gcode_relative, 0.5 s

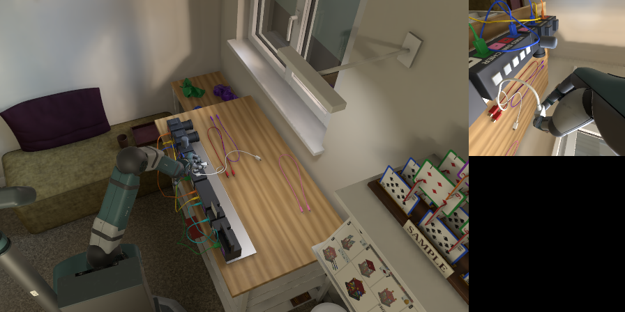R 490 -463 990, 0 -76 -65, 100 0 0, 6, tips 14 33 124, 16 62 125, 7 45 63. Base. Camera -624 -194 2351, 62 -24 -75, -32 -95 4

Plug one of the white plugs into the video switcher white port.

G91 G1 X21.5 Y107.3 Z-50.9 A3.1 B0.3 C7.7 S0.0
M100 (thumb) 0.9 5.3 -2.8
M100 (index) 1.4 -5.6 -3.6
M100 (middle) 0.0 -0.1 -1.1
